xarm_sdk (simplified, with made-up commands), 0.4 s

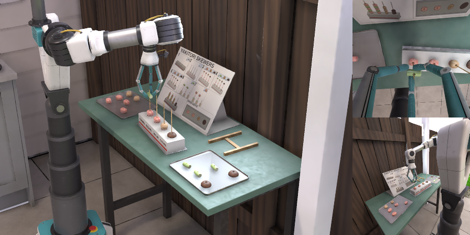R 412 -38 157, -1 0 -100, -41 -91 1, 16, tips 0 -13 199, 9 6 199, -17 10 200. Base. Camera -357 -2137 1156, 35 82 -45, 92 -40 -1
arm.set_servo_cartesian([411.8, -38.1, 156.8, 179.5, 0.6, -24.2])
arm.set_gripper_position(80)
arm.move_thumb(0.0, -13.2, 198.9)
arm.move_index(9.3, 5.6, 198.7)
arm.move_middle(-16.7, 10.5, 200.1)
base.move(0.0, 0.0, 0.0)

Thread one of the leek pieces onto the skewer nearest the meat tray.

arm.set_servo_cartesian([410.4, -38.0, 91.8, 180.0, 0.2, -24.2])
arm.set_gripper_position(6)
arm.move_thumb(0.0, -8.8, 197.2)
arm.move_index(5.8, 7.5, 198.2)
arm.move_middle(-7.1, 2.8, 196.7)
base.move(0.0, -0.1, 0.0)
